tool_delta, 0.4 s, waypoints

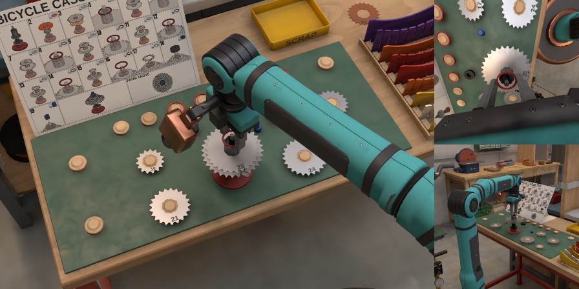R 9 997 664, 0 100 0, 60 0 -80, 41. Camera 1143, -2 84 54, 100 2 0

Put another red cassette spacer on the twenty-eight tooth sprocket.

R500500506501500500490
